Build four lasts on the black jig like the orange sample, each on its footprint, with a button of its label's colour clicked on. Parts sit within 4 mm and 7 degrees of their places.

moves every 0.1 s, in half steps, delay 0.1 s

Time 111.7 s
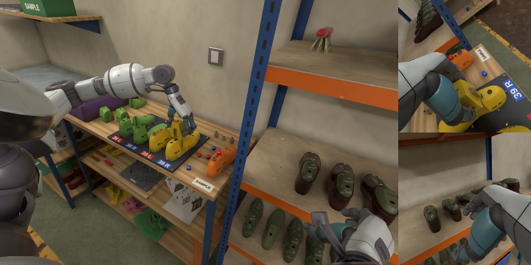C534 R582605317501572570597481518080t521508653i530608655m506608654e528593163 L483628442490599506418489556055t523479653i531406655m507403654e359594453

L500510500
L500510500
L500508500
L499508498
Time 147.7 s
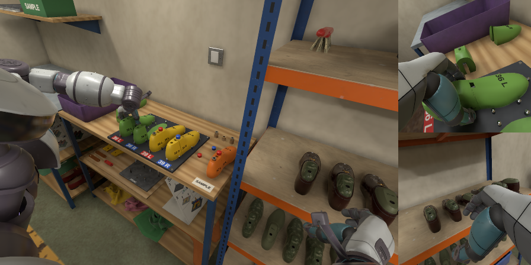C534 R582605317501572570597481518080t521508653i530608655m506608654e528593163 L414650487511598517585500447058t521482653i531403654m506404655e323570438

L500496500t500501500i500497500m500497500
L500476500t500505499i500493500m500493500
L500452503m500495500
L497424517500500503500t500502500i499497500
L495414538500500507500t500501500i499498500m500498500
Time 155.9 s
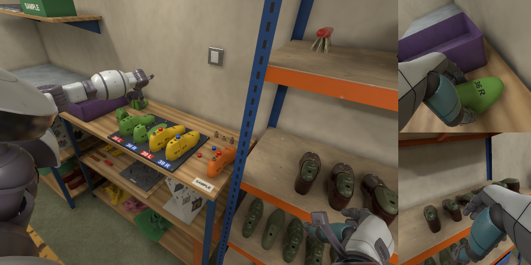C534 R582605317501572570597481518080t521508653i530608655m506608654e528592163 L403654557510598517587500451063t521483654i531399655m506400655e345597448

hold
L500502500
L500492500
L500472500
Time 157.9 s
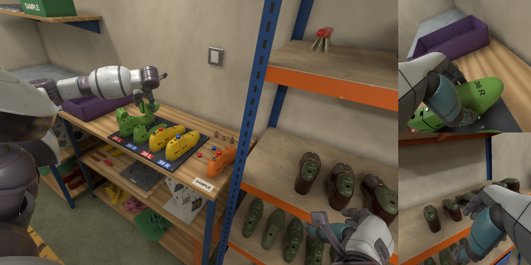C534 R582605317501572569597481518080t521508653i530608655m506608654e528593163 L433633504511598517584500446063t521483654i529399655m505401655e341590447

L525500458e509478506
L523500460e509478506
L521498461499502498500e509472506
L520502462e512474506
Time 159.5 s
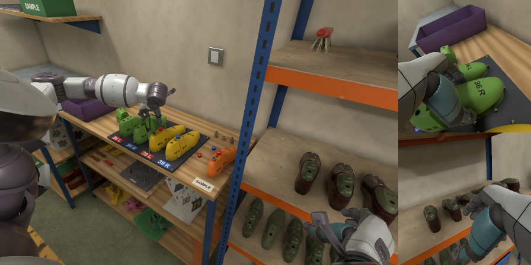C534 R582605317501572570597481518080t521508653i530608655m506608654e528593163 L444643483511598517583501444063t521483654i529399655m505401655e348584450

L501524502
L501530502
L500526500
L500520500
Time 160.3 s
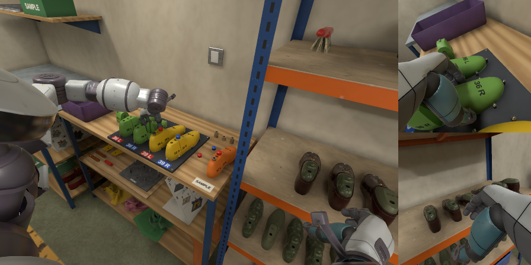C534 R582605317501572570597481518080t521508653i530608655m506608654e528593163 L444651484511598516583500444063t521483654i529399655m505401655e348586450

hold
Lt503457489i500529494m501516496
L500502500t501485498i500510499m500506499
Lt500501500i500499500m500500501
Lm500499500
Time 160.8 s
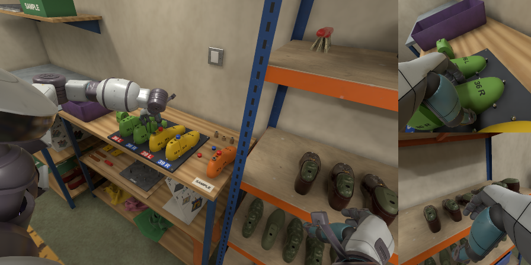C534 R582605317501572570597481518080t521508653i530608655m506608654e528593163 L444651484511598516583500444064t521484654i530399655m505401655e348586450

L500502503t500499500i500499500
Lt500499500i500499500m500498500
L498498501t500501500i500497500m500496500
L500478500t500504499i500494500m500491500
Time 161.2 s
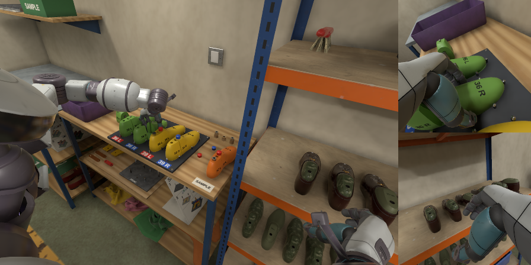C534 R582605317501572570597481518080t521508653i530608655m506608654e528593163 L444651484511598516583500444069t521488654i530397655m505400654e348586450

L503458500t500505499i500493500m501489500
L510450500498502501500t500502500i500496500m501495500
L516456499t500499500i500499500m500501500
L522460500498504501500t500497500i500502500m500504500e522486507
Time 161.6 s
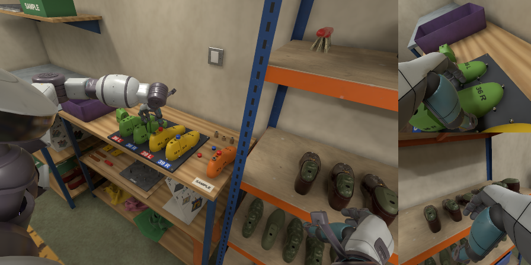C534 R582605317501572570597481518080t521508653i530608655m506608654e528593163 L445643484511598516583500444081t521491653i530390655m506391654e349585451

L523460498i500503500m500504500e517476507
L529460499498504501500t500497500i500502500m500502500e529470509
L552468498498508504500t500496500i500504500m500504500e548470516
L578474497498512504500t500495500i500505500m500505500e570472520
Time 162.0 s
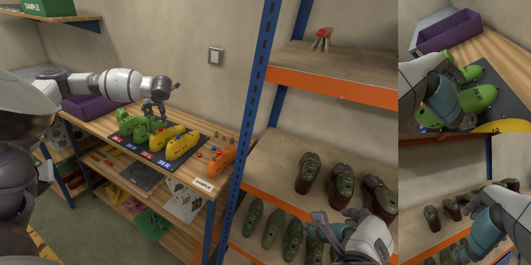C534 R582605317501572570597481518080t521508653i530608655m506608654e528592163 L451635483511598514581500441074t521488653i530393655m506395654e353581452

L591488495496514505500t500496500i500505500m500505500e584484519
L593496496496514505500t500496500i500505500m500505500e589492516
L591500497496514505500t500496500i500505500m500504500
L588500497496514505500t500496500i500505500m500505500
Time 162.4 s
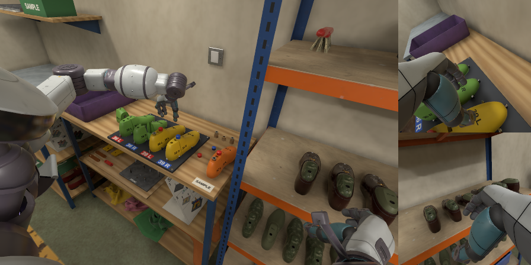C534 R582605317501572569597481518080t521508653i530608655m506608654e528592163 L469633482508599511575502434062t521483653i530400655m506401655e369577456

L588500497498514504500t500497500i500505500m500504500
L590500496498514504500t500496500i500505500m500505500e583482503
L591500495498514504500i500505500m500504500e585458499
L591498495498512504500t500496500i500505500m500505500e587452495
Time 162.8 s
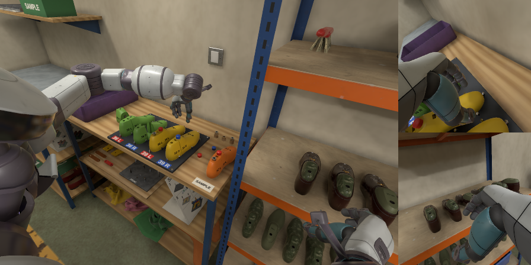C534 R582605317501572569597481518080t521508653i530608655m506608654e528592163 L487633482505600508568502427052t521479653i530406655m506407654e386576457

L589498494498512504500t500497500i500505500e585466492
L587502495498514504500t500496500i500505500m500505500e585478489
L590496496498514504500i500504500e583482486
L590500496498514504500t500496500i500505500m500505500e583490483
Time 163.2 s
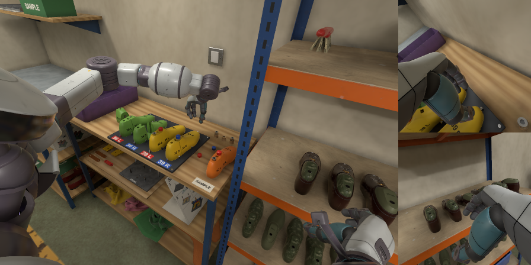C534 R582605317501572569597481518080t521508653i530608655m506608654e528593163 L505633480502600506561503421042t521474653i530413655m506413654e404569456

L589502494499514506500t500496500e584496480
L587508495499514506500t500496500i500504500m500504500e584500478
L580528495498512504500t500496500e577514478
L564544497500510503500t500496500e562522481
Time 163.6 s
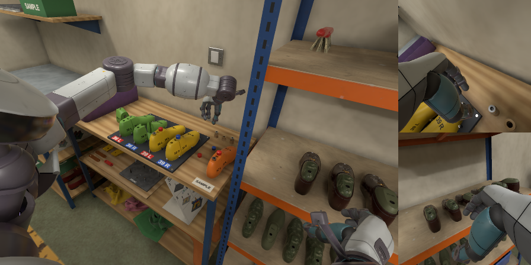C534 R582606317501572569597481518080t521508653i530608655m506608654e528593163 L523634479498600504553504415032t522470653i530418655m506418654e422567452

L536552499t500496500e538522488
L513542501t500495499i500504499m500502499
L500522500t500501500i501500500m499500500
Lt499500500i500499500m500499500
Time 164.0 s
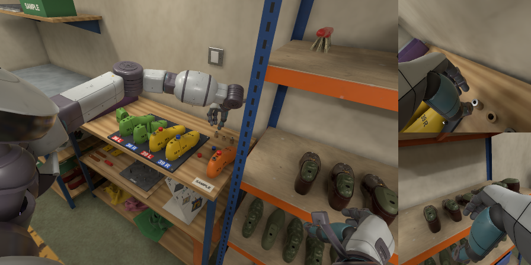C534 R582605317501572570597481518080t521508653i530608655m506608654e528593163 L530643479496600504550505414025t522465653i530420654m506419654e432571449

hold
hold
hold
L500516500
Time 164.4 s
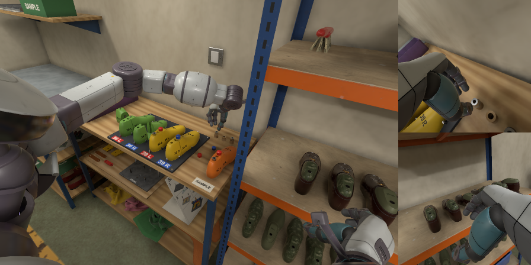C534 R582605317501572570597481518080t521508653i530608655m506608654e528593163 L530643479497600504550505414027t521466653i530419654m506418654e431572449

L500534500t500499500i500501500m500501500
L500548500498500501500
L503546500t501495499i500503499
L501534502t500498500i500501500m500502500
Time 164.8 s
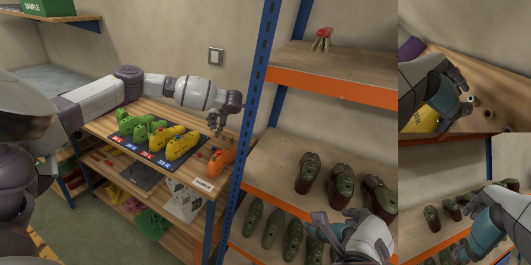C534 R582605317501572570597481518080t521508653i530608655m506608654e528593163 L530650479496600503550504414025t521465653i530419654m506419654e432575449

L500520500i500501500m500501500
L498508501t500495499i500504499m500502499
Lt500501500i500499500m500499500
L500500500t500498500i500501500m500501500
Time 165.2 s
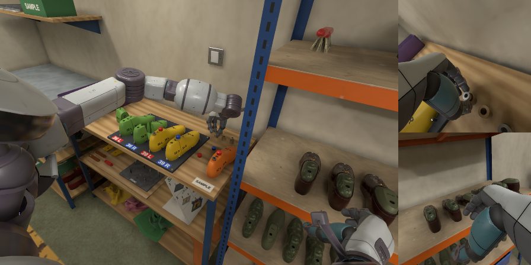C534 R582605317501572570597481518080t521508653i530608655m506608654e528593163 L530653479497600503550504414019t521461652i529423654m506421654e432577448

Lt500502501i500498501m500500501
Lt500498501i500503501m500504501
Lt500497500i500504500m500504500
Lt500496500i500506500m500506500
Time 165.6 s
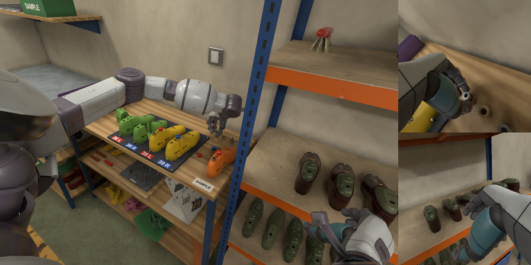C534 R582605317501572570597481518080t521508653i530608655m506608654e528593163 L530653479497600503550504414018t521461653i529423655m506422655e432577448

Lt500499500i500503500m500506500
Lt501497499i500503499m500500499
Lt501492498i500505498m500500499
Lt502488497i500507498m500500499
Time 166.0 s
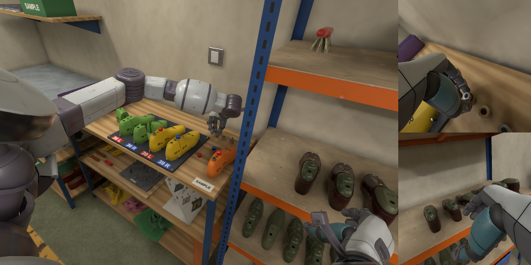C534 R582605317501572570597481518080t521508653i530608655m506608654e528593163 L530653479497600503550504414013t521460653i530425655m506427654e432577448

Li500507498
Lt502490497i500509497m500503499
hold
hold
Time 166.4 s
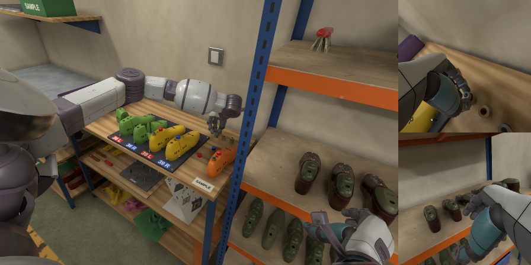C534 R582605317501572570597481518080t521508653i530608655m506608654e528593163 L530653479497600503550504414009t520457652i530425655m506429653e432577448

L500478500e496484501
L499450498e494472502
L499414498e487456502
L494394495e487448502
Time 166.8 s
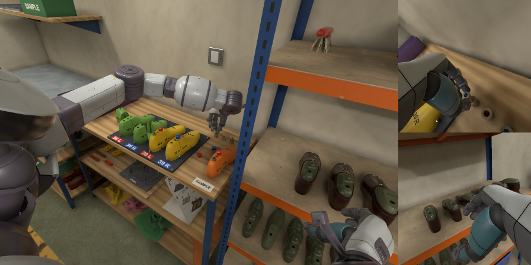C534 R582605317501572570597481518080t521508653i530608655m506608654e528593163 L530647479497600503550505414009t520457652i530425655m506430653e432574449

L479382480500498500500e472436505
Re500506500 L458394461500496500500t504491498e459412504
L432420440500494500500e442390501
L410448424500494500500e433388498
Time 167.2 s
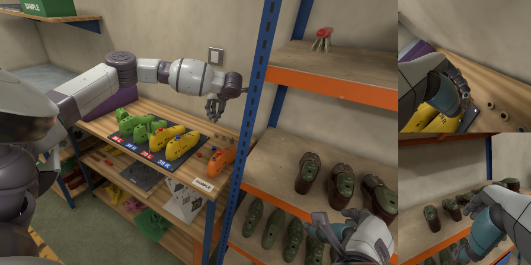C534 R582606317501572570597481518080t521508653i530608655m506608654e528593163 L524625474498600504552505414009t520457652i530425655m506430653e427562450

L396482414500492503500e427432504
L395494412500490503500e426468510
L398504413500490503500e433494513
L398504413500492503500e434492510
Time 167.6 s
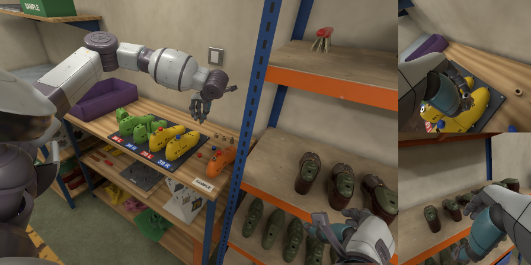C534 R582605317501572570597481518080t521508653i530608655m506608654e528593163 L504620457498600506556506417009t521457653i530425655m506430653e412546450

L398504413500492503500e441476502
L397502411498490501500e444478500
L406508417498492501500e452492502
L420518431498492504500e465508505
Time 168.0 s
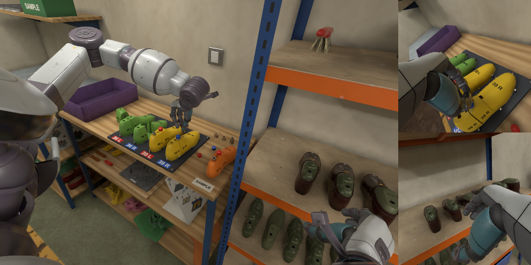C534 R582605317501572570597481518080t521508653i530608655m506608654e528593163 L483621439498600507561506421009t521457653i530425655m506430653e399543452

L449532458e485514506
L477538482t505490497e499518506
L495528493e505512504
Le503502500
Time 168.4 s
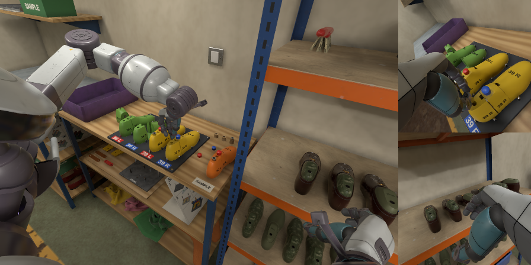C534 R582605317501572570597481518080t521508653i530608655m506608654e528593163 L474627432497600506563507422009t522457653i530425655m506430653e394545453

hold
hold
hold
hold
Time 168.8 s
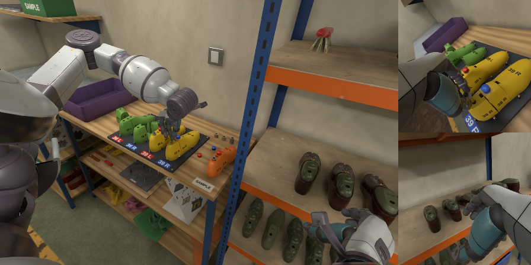C534 R582605317501572570597481518080t521508653i530608655m506608654e528593164 L474627431496600506563507422009t522457653i530425655m506430653e395545453

L501502502
hold
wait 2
L500502500
L499506498
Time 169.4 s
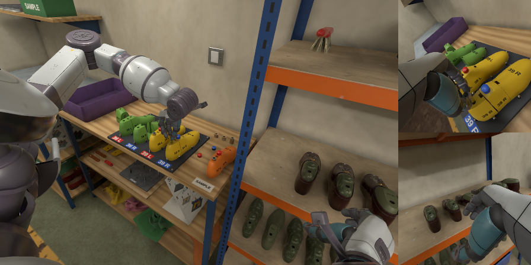C534 R582605317501572570597481518080t521508653i530608655m506608654e528593163 L474627432496600506563507422009t522457653i530425655m506430653e395545453

L500510497
L500512497
L500512500
L500510500
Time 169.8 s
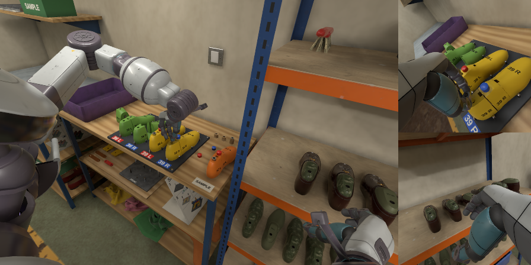C534 R582605317501572570597481518080t521508653i530608655m506608654e528593163 L474629431496600506563507422009t522457653i530425655m506430653e395546453

L500510500
L500512500
L500512500
L500512500
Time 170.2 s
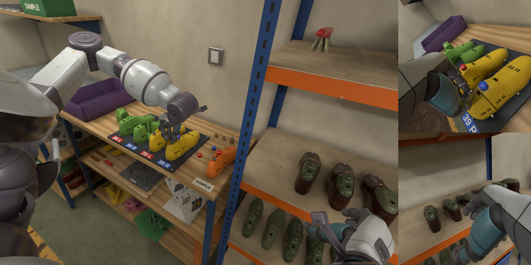C534 R582605317501572570597481518080t521508653i530608655m506608654e528593164 L474631431496600506563507422009t522457653i530425655m506430653e396547453

L500510500
L500510500
L500508500
hold
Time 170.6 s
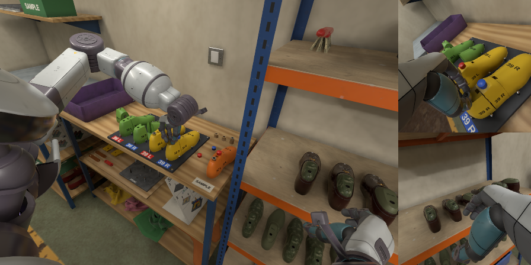C534 R582605317501572570597481518080t521508653i530608655m506608654e528593164 L474633431496600506563507422009t522457653i530425655m506430653e396548453

hold
hold
Lt503491498i499511497
Lt502493498i499508498
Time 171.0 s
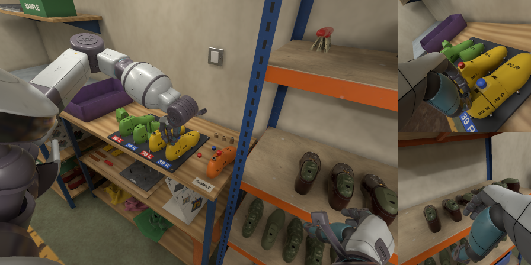C534 R582605317501572570597481518080t521508653i530608655m506608654e528593164 L474634431496600506563507422009t522457653i530425655m506430653e396549453

Lt501498499i500503499
Lt500500499i500499500
Lt501500500m500499500
Li500499500m500498500
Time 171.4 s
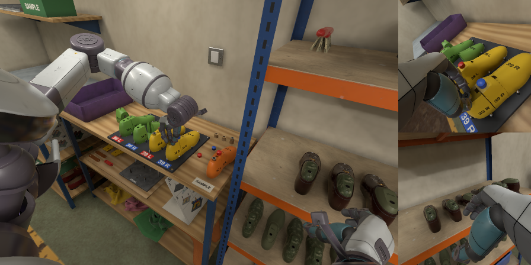C534 R582605317501572570597481518080t521508653i530608655m506608654e528593163 L474634431496600506563507422011t522458653i530424655m506430653e396549453

Lt500501500i500499500
L500498500t500503500i500497500m500496500
Lt500504500i500496500m500496500
L500492500i500498500m500495501
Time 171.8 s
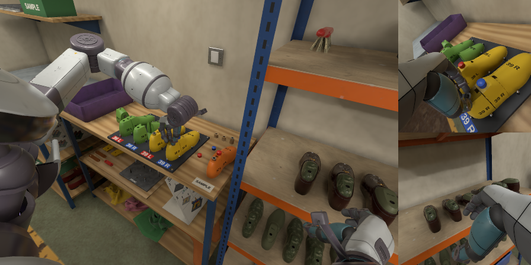C534 R582605317501572570597481518080t521508653i530608655m506608654e528593164 L474634431496600506563507422017t522461653i530421655m506426653e396548453

L501474502t500502500m500496501
L511456505500504500500t499501500m500497501e498478494
L543452519500518500500m500498501e507470493
L576462535500536500500t499501501m500498501e525476490
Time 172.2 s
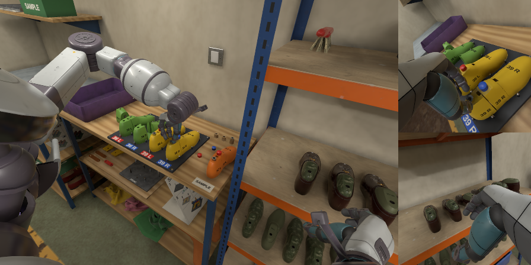C534 R582605317501572570597481518080t521508653i530608655m506608654e528593163 L475628432496600506561507421022t522463653i530420655m506421654e396545452

L603480550500548500500t500501500e531486493
L618492557500554500500e533490494
L623500561499556498500e535498495
L623500561499558498500t500501500i500499499m500499500e531498495
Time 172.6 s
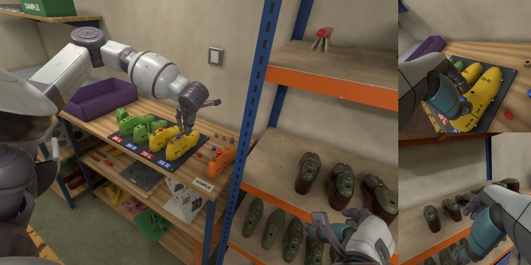C534 R582605317501572569597481518080t521508653i530608655m506608654e528593163 L493624440497600506536506407024t521464653i530420655m506420655e402543451

L623500561500558497500e531502495
L624500559500558497500e534506496
L624502559500558497500e532510497
L623502561499558496500e535516498
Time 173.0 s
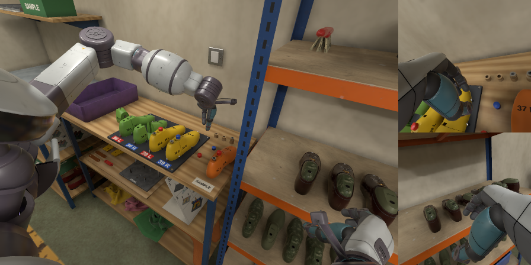C534 R582605317501572569597481518080t521508653i530608655m506608654e528593164 L518624452498600505497505400025t521465653i530419654m506419655e410543450

L616520558499554496500e538524498
L607538555500550497500e543538499
L582564540500538497500e539542500
L553584527500526497500e531548503
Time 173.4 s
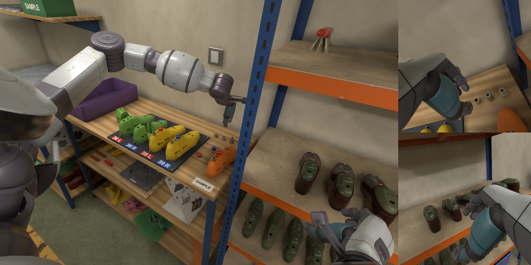C534 R582605317501572569597481518080t521508653i530608655m506608654e528593164 L542627464499600504461503408025t521465653i530419654m506419655e419547449

L526576513e519540503
L509556506501504494500e508530504
L500530500
L499512498
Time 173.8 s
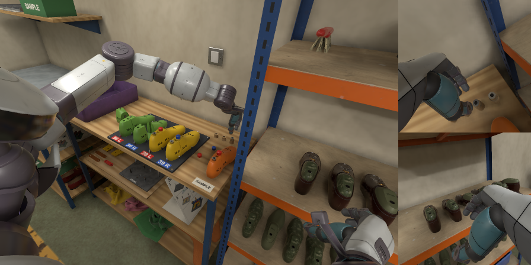C534 R582606317501572569597481518080t521508653i530608655m506608654e528593163 L550641467500600504450503413025t521465653i530419654m506419655e424554449

hold
hold
L500518500
L500534500m500501500
